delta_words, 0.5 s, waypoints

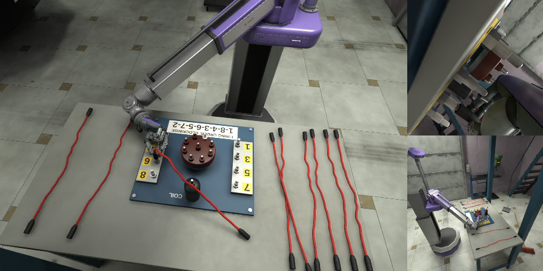R -157 740 441, -1 3 -100, 100 -2 -1, 7, tips 10 38 121, 25 60 122, 6 59 124, -8 29 65, -17 31 57. Base. Camera 823, 2 82 57, 100 -2 0

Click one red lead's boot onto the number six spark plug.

R up 2 near 1 tipaway 1 tipleft 1 open 21t507488502i499509501m501510499r499502512l500501513 B500500500
